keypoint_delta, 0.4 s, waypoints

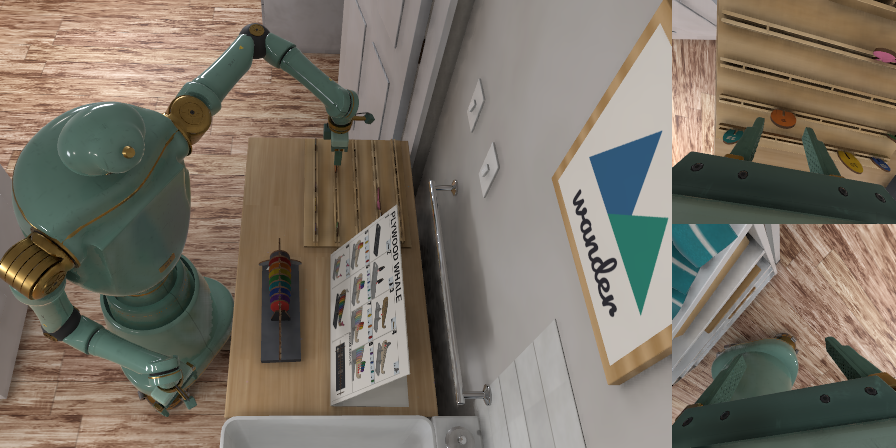R -349 1591 432, 0 100 0, -52 0 -86, 110. L 74 1305 1070, 0 100 0, 2 0 -100, 54. Base. Camera 2200, 4 85 53, 100 -5 0

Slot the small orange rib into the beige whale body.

R500500500 L499548499 B500500500
